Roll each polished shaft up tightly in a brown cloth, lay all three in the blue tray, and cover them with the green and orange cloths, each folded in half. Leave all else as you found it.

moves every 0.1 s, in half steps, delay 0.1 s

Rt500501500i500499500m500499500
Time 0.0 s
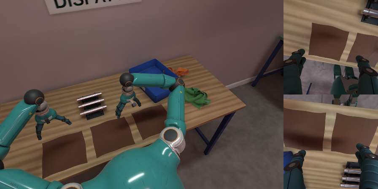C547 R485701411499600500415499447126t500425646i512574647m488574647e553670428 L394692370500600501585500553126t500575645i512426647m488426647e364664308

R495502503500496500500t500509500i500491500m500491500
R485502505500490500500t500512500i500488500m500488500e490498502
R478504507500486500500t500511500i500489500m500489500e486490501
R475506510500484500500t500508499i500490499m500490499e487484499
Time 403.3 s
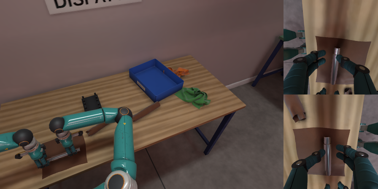C547 R410724359498600503540503409027t500477646i512521647m488522647e481678381 L379726343499600502460498592026t500523646i512479646m488479647e318652302

R516524476 L513528482e502508507
R514528478497502500500 L509528487498500499500
R514532481496500499500 L506530490
R508530488 L504528495498500499500
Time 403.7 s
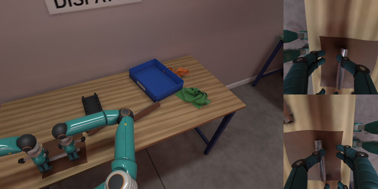C547 R413730354499600501538501408027t500477646i512521647m488522647e483682381 L382732340500600501462499592027t500523646i512479646m488478647e319654304

R504530495 L501526498
R501526498 L500522500
R500524500 L500520500
R500520500 L500516500
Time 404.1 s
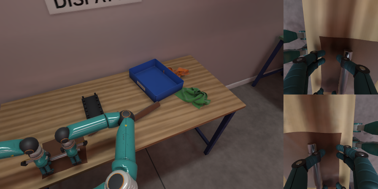C547 R414735353500600500539500408027t500477646i512521647m488522647e483685381 L382737339500600500462500592027t500523646i512478646m488478647e319657305

R500516500 L500512500
L500508500
hold
R500500500
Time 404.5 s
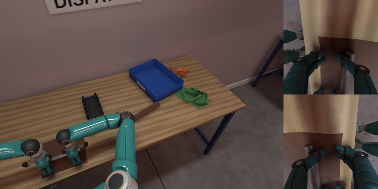C547 R414739353500600500539500408027t500477646i512521647m488522647e483687381 L382740339500600500462500592027t500523646i512478646m488478647e319658306

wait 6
R501500498 L500502500
R501504498 L500506500
R501506498 L501508498
R501508498 L500510497
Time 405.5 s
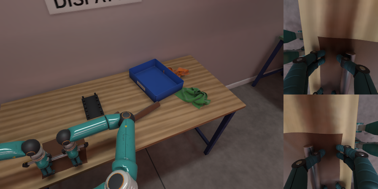C547 R415740353500600500538500408027t500477646i512521647m488522647e484687381 L382741339500600500462500592027t500523646i512478646m488478647e319659306

R501506498 L500508497
R500504497 L501506498
hold
R500504500i500501500
Rm500501500
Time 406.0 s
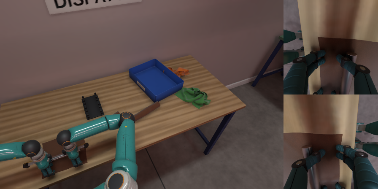C547 R415740353500600500539500408027t500478646i512521647m488521646e484688380 L382741339500600501462499592027t500523646i512479646m488479646e319659306

hold
Rt500505500i500496500m500496500 Lt500495500i500503500m500504500
Ri500495500m500495500 L500506500i500504500m500505500
R500504503t500505500 L499506502t500495500
R499504504t500506500i500495500m500495500 L499506502t500495500i500504500m500505500
Ri500495500m500495500 L499506502t500495500i500504500m500504500
R499504502t500505500i500495500m500495500 Lt500495500i500504500m500504500
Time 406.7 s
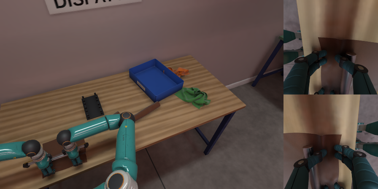C547 R414740353500600500539500408016t500483646i512516647m488516647e484688381 L382741340500600501462499592017t500518646i512483646m488484646e319659306

R499504502t500506500i500495500m500495500 L499506502t500495500i500504500m500504500
R500504503t500506500i500495500m500495500 L499506502497500500500t500495500i500504500m500504500
R500504503t500506500i500495500m500495500 Lt500495500i500504500m500504500
Rt500506500i500495500m500495500 L498506499t500495500i500504500m500504500
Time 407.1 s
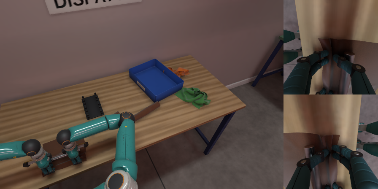C547 R414740354500600501539501408005t500488646i512510647m488510647e484688381 L382741341500600501462499592007t500513645i512488646m488489646e319659306

R499504502t500501499i500495500m500495500 L498506499t500501500i500504500m500504500
Ri500495500m500495500 L498506499t500501500i500504500m500505500
R500504503i500495500m500495500 L498506499i500504500m500505500
Ri500497500m500497500 L499506502i500504500m500504500
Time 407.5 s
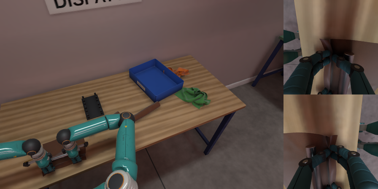C547 R414740354500600500539500408000t500490645i512504647m488504647e484688380 L382741341500600500462500593001t500511645i512492646m488494646e319660306

R499504504t500504499i500498499m500498499 L497506503i500504500m500504500
R498504506t500508498i500497498m500496498 L497506503i500504500m500504500
Rt500509497i500496498 L497506503i500504500
Rm500495498 Li500504500
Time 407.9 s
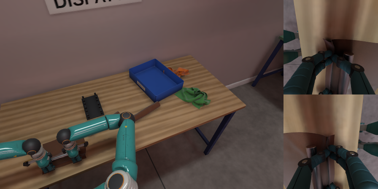C547 R414740355500600500539500408000t500491645i512503646m488503647e484688380 L381741341500600500462500593000t500511645i512496646m488498646e319660306

Rt500508497 Lt500497499i500501499m500502499
Lt500493498i500503498m500504498
Lt500492497i500504497m500505497
hold
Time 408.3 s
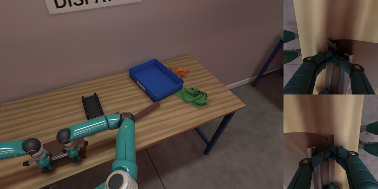C547 R414740355500600500539500408000t500491645i512503647m488504647e484688381 L381741341500600500462500592000t500510645i512497646m488498646e319660306

Rm500494497 Li500505498
Ri500494497
L498504499
R500502503 L497502500
R499498504 L499498502
R499492504 L497492503
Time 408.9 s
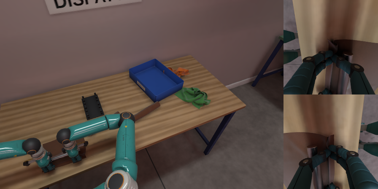C547 R414740355500600500539500408000t500492645i512503646m488504647e484688381 L381741342500600500462500592000t500510645i512497646m488498646e319660306

R499488504 L497486503
R499486504 L497484503
R499486504 L497484503
R499488504 L497488503
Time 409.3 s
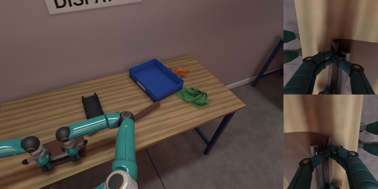C547 R413737356500600500539500408000t500492645i512503646m488504647e483687381 L381738342500600500462500593000t500510645i512497646m488498646e319659306

R500492503 L499492502
L499496502
hold
hold
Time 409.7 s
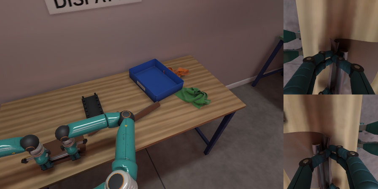C547 R413736356500600500539500408000t500492645i512503646m488504647e483685381 L381737343500600500462500592000t500510645i512497646m488498646e319658305

hold
R500498503 L499498502
R498494506 L499496504502500501500
R498492509503500500500 L496492507
R498492509504500501500 L495492509504500501500
R496494510 L495492509
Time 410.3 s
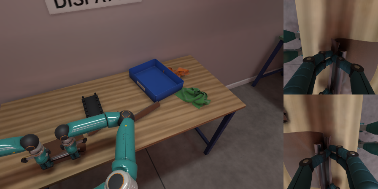C547 R413735358500600501539501408000t500492645i512503646m488504647e483684381 L380736344499600501462499593000t500510645i512497646m488498646e319657305

R496492510503500503500 L496492510503500503500
R495492512 L494492513503500503500
R495492514504502501500 L494492513504500501500
R494494516 L492494515
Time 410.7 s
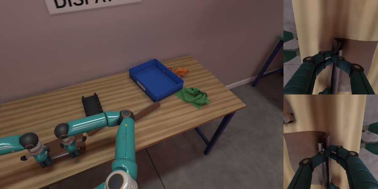C547 R412733360498600503538503408000t500492645i512503646m488504647e483683381 L379734347498600504462496592000t500510645i512497646m488498646e319656305

R494496516504500501500 L492496515503500500500
R493496517 L493496517502500501500
R493496520 L491496519502500501500e503494503
R493496520502500501500 L491496519502500501500e504492501
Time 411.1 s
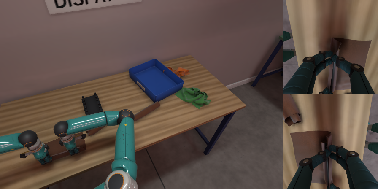C547 R410732364498600505538506408000t500492645i512503646m488504647e483683381 L378733350498600505462494592000t500510645i512497646m488498646e319656305

R493498520 L491498519
R493500520503500500500 L491500519502500501500
R491500519 L490500520
R491500522500500500500 L490500520
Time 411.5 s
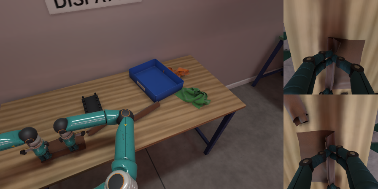C547 R408731368497600507538507408000t500492645i512503646m488504647e482682381 L376732355497600506462493592000t500510645i512497646m488498646e320656306

R491502522497500500500 L491500522498498499500
R493502520 L493502520
R493502520498500499500 L491502519498500499500
R491502519498500499500 L491502519497500497500
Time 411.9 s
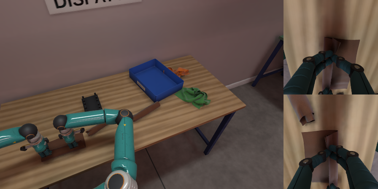C547 R406732373498600505538506408000t500492645i512503646m488504647e481683381 L374733359498600505462494592000t500510645i512497646m488498646e321657307

R491504519498500499500 L491502519
R493504520497500500500 L491502519497500500500
R494502519496500499500 L493502517497500500500
R494502516 L493504517498500499500
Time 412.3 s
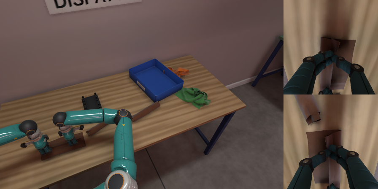C547 R405732377498600503538504408000t500492645i512503646m488504647e479683380 L372733363498600503462497592000t500510645i512497646m488498646e322659309

R494502516498500499500 L491504516498500499500
R494504516498500499500 L492504515498500499500
R495504514 L494502513498500499500
R497504513498500499500 L495502512497500500500
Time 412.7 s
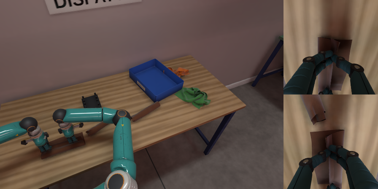C547 R403733380499600501539502408000t500492645i512503646m488504647e478683380 L371734366499600502462498592000t500510645i512497646m488498646e322660310

R495504512 L495502512497500500500
R496504510 L496504510
R496502507498500499500 L496504507
R499500504 L496502505
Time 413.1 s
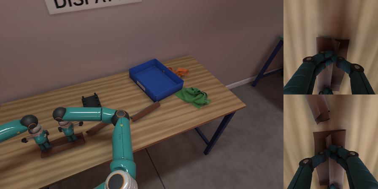C547 R402733382500600500539500408000t500492645i512503646m488504647e476684380 L370734369500600500462500592000t500510645i512497646m488498646e324661312

hold
L500500500
hold
R500500503t500507497i500495498 Li500504498m500505498
R498502506t500501498i500501499m500501499 L498500506t500499499i500498500m500498500
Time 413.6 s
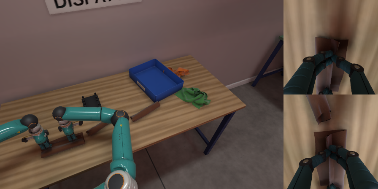C547 R402733383500600500539500408000t500492645i512503646m488504647e476684380 L370734369500600500462500592000t500510645i512497646m488498646e324661312

R496502510502500501500t500490500i500513500m500513500 L494500510t500509501i500486501m500486501
R494502513t500483500i500521500m500520500 L494502513t500516501i500479501m500478501
R494500513502500501500t500483501i500520501m500519501 L497502513503500500500i500480501m500479501
R494500513 L497502513t500510500i500487500
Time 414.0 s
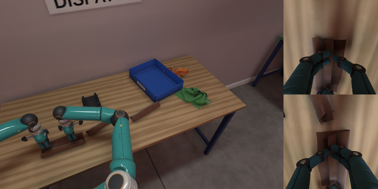C547 R401734385500600500539500408019t500481645i512516646m488517646e475684380 L369735372500600500462500592019t500520646i512484647m488484647e324662312

R495500514502500501500m500506500 L494500513
R494502513 L494500513502500501500
R494502513503500500500 L494502513
R494502513 L494502513502500501500m500500499
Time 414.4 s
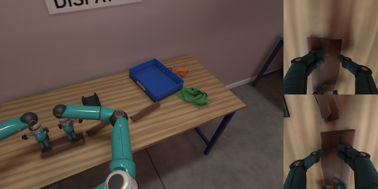C547 R400734388499600501539501408035t500473646i512525647m488525647e474684380 L368735374499600502462498592035t500527645i512475647m488475647e325663313

R495502512502500501500 L495502512
R495502509 L498502509503500500500
R496504507502500501500 L499504507
R498506506 L496506507502500501500
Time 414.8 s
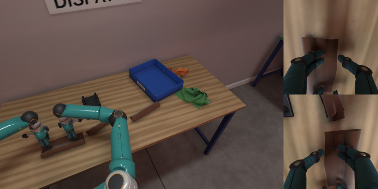C547 R399734390499600502538503408035t500473646i512525647m488525647e473684380 L367735377499600503462497592035t500527645i512474647m488475646e326663314

R498506506503500500500 L496506507502500501500
R498506509 L496506507
R496506510502500501500 L498506509502500501500
R496506510 L496506510
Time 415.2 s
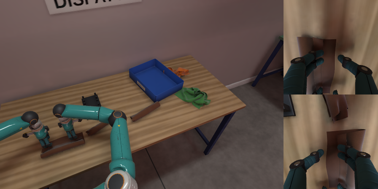C547 R398736392499600504539504408035t500473646i512525647m488525647e473685380 L366736378498600504462496592035t500527645i512474647m488475646e326664314

R496506507 L496504510
R496504507 L495504509
R495504509 L496504507
R496502510 L498504509
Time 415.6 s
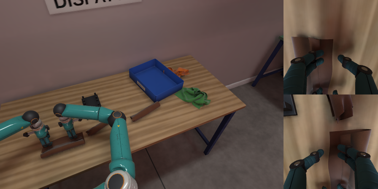C547 R398737394498600504538504408035t500473646i512525647m488525647e472685380 L365738380498600504462495592035t500527645i512474647m488475646e327665315

R496502507 L498504509
hold
hold
hold
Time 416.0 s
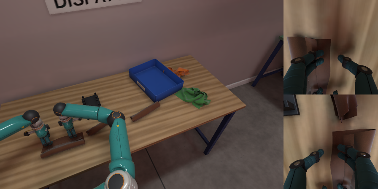C547 R397737395498600504539504408035t500473646i512525647m488525647e471685379 L365738382498600504462495592035t500527645i512474647m488475646e328666316

R502490501t500492500i500508500m500508500 L500488500t500509500i500491500m500491500
R500478503t500484500i500517500m500516500 L500478500498500499500t500517500i500483500m500483500
R499472502498500499500t500484500i500517500m500516500e497478500 L502472501i500484500m500484500
R498472499 L502472501498500499500m500489500e506482500
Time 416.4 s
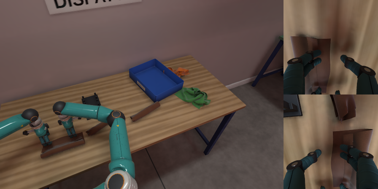C547 R397733395498600504539504408060t500461646i512538647m488538647e471683380 L365734382498600504462496592061t500540646i512462647m488462647e328664316

R498476496496500499500 L501476498497500497500
R499480492496500499500 L505480494496500499500
R503488481496500499500 L512486484496500499500
R507486468496500499500 L518484476496500499500
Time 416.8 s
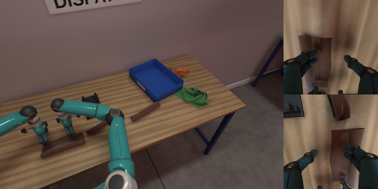C547 R397729393499600501539501408069t500456646i512543647m488542647e470680379 L366730380500600501462499592069t500543645i512457647m488457646e328661315

R510488458494500498500 L522488466494500498500
R510492455495500496500 L526492459494500498500
R510496458494502498500 L523496462494500498500
R510498458494502498500 L522498466494500498500
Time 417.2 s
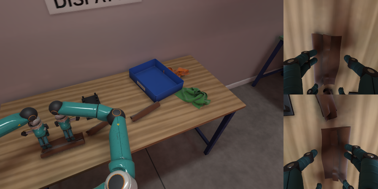C547 R399727384501600497538497408069t500456646i512543647m488542647e472680380 L371728372501600497462503592069t500544645i512457647m488457646e327659313

R509500463494500498500 L522500469
R508502464 L521502468496500499500
R506504466496500499500 L519504469494500498500
R508506467494500498500 L517506472
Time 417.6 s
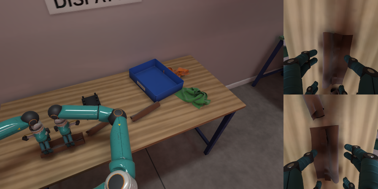C547 R401728376502600494538494408069t500456646i512543647m488542647e473681380 L376728365502600494462506592069t500544645i512457647m488457646e326659312

R508508470 L516508476496500499500
R505508473496500499500 L516508476496500499500
R506508476496500499500 L514508478496500499500
R504506480 L510506482
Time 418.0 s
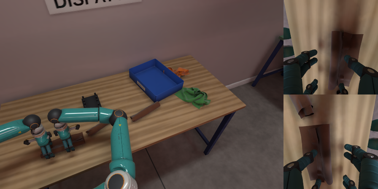C547 R402729370503600491538491408069t500456646i512543647m488542647e474683380 L379730360503600491462509592069t500544645i512457647m488457646e325659312

R502504489498500499500 L506504490498500499500
hold
hold
hold
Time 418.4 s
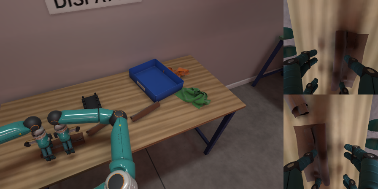C547 R403730368504599491538490408069t500456646i512543647m488542647e474683380 L380730358504600491462510592069t500544645i512457647m488457646e325659312

R501504498 L500506500
R501510498 L500510500
R501514498 L501514498
R500516497 L501516498
R500514497 L500514497
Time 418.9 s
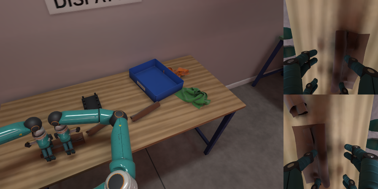C547 R403732368504599491538490408069t500456646i512543647m488542647e474685380 L380733358504599491462510592069t500544645i512457647m488457646e325660312

R501512496 L501510496
R502506494 L502504494
R504502493 L502500494
R505500491 L502498491
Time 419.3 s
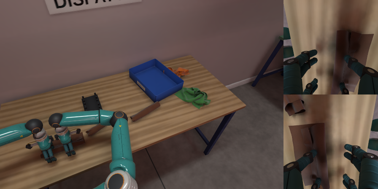C547 R403733367504600491538490408071t500455645i512543647m488542647e475686380 L380734357504600491462510592069t500544645i512457647m488457646e324661312

R506500490 L504498490e501492498
R505500488e504494501 L505498488e500490497
R506498487 L505496488
R506498487t500502500 L505496488
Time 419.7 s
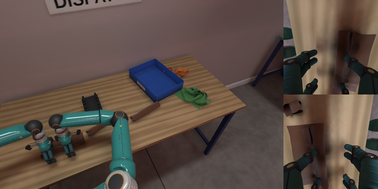C547 R404733365503600491538491408070t500455645i512543647m488542647e475684380 L381734355504600491462510592069t500544645i512457647m488457646e324659311

R506500487 L505498488
R506500487 L506498487
R508498485 L506498487
R508500485 L505498486
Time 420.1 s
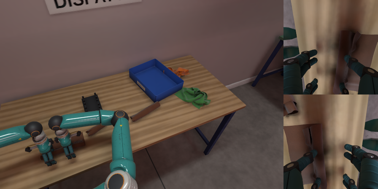C547 R405732363504600491538490408069t500456645i512543647m488542647e476684380 L382733353504600491462510592069t500544645i512457647m488457646e324659311

R508500485 L505498486
R508500485 L506498487
R506502487t500500501 L506500487
R506502487 L506500487
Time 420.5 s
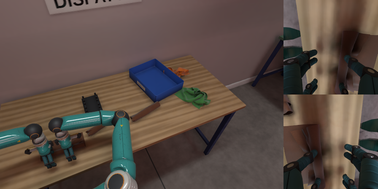C547 R407732359504600491538490408069t500457645i512543647m488542647e477684380 L384733349504600491462510592069t500544645i512457647m488457646e323658310

R506502487 L505500488
R505502488 L505500488
R504504490t500499500 L505500491
R504504490 L504502493
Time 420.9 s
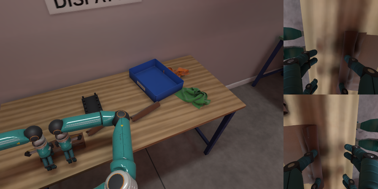C547 R408732356504600491538490408069t500457646i512543647m488542647e477685380 L385733346504600491462510592069t500544645i512457647m488457646e323658309

R504502493 L502502494
R501502496 L501500496
hold
hold
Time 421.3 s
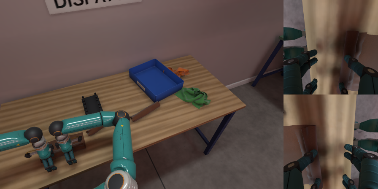C547 R408732355504600491538490408069t500456646i512543647m488542647e477685380 L385733345504600491462510592069t500544645i512457647m488457646e323657309

Rt500499499
hold
hold
R499494502 L500494500
R500488503 L499490502
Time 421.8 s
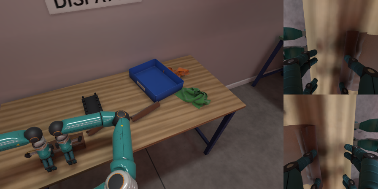C547 R408732355504599491538490408070t500456645i512543647m488542647e477685380 L385733345504599491462510592069t500544645i512457647m488457646e323657309

R499488504 L499490504
R498494506 L498494506
R495498512 L495496512
R493498517 L493498517
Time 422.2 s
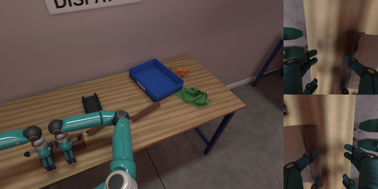C547 R408730356504599491538490408070t500455645i512543647m488542647e477684380 L385731346504600491462510592069t500544645i512457647m488457646e323657309

R491500519 L491502519
R491504519 L491504519
R493508517 L493508517
R494512516 L495512514
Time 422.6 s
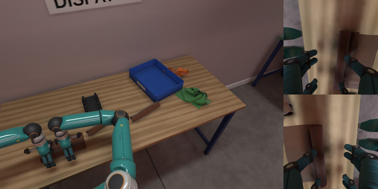C547 R406730360504599491538490408070t500455645i512543647m488542647e476684380 L383731351504599491462510592069t500544645i512457647m488457646e323658310

R496514510 L498514509
R500514503 L499514504
R503514497 L501512498
R502510494 L502510494
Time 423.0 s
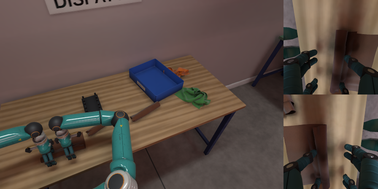C547 R405733362504599490538490408070t500455645i512543647m488542647e476686380 L382734352504599491462510592069t500544645i512457647m488457646e323660311

R502504494 L501506493
R502502494t500501501 L501500493
R504500493 L502498494
R504498490t500502501 L504496493
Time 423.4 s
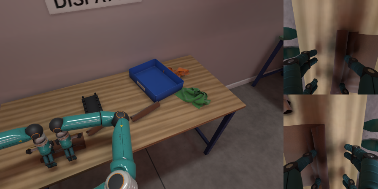C547 R406734361504600491538490408071t500455645i512543647m488542647e476686380 L383735351504600491462510592070t500544645i512457647m488457646e323660311

R505496488 L505496488
R505496488 L506496487
R506498487t500502500 L506496487
R506498487t500502500 L506496487
